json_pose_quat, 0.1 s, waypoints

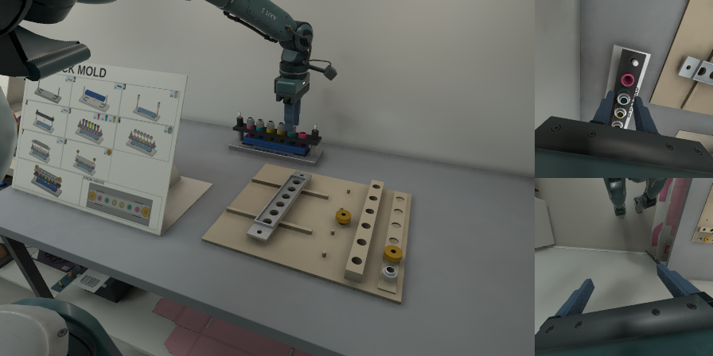R 317 -153 492, 0 0 -100, 0 100 0, 110. L 244 739 92, 0 0 -100, -33 -94 0, 34. Base. Camera 246 -42 425, -7 84 -54, 100 8 0
{"right": {"position": [0.317, -0.153, 0.492], "rotation": [0.000, 0.000, -1.000, -0.001], "gripper": 0.110}, "left": {"position": [0.244, 0.739, 0.092], "rotation": [0.001, 0.986, -0.168, -0.001], "gripper": 0.034}, "base": [0.000, 0.000, 0.000]}

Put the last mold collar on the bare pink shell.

{"right": {"position": [0.317, -0.154, 0.492]}, "left": {"position": [0.255, 0.709, 0.115], "rotation": [0.002, 0.986, -0.166, -0.001]}}
